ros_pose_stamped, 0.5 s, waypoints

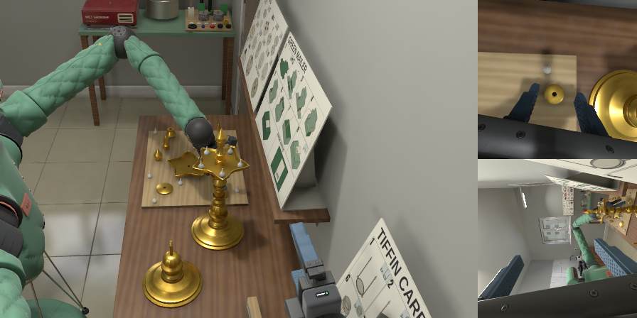R 625 -750 533, 15 99 7, 17 4 -99, 110. L 766 -18 76, 37 -18 -91, -44 -90 0, 55. Camera 337 -1176 1087, 31 74 -59, 94 -34 5
right_pose: {position: {x: 0.6250, y: -0.7498, z: 0.5334}, orientation: {x: -0.684, y: -0.003, z: -0.113, w: 0.721}}
right_gripper: {position: 0.1100}
left_pose: {position: {x: 0.7662, y: -0.0176, z: 0.0763}, orientation: {x: 0.952, y: -0.218, z: 0.207, w: 0.049}}
left_gripper: {position: 0.0550}

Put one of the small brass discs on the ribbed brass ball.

right_pose: {position: {x: 0.6242, y: -0.7503, z: 0.5336}, orientation: {x: -0.684, y: -0.003, z: -0.113, w: 0.721}}
left_pose: {position: {x: 0.7668, y: -0.0184, z: 0.0265}, orientation: {x: 0.951, y: -0.219, z: 0.212, w: 0.046}}
left_gripper: {position: 0.0560}
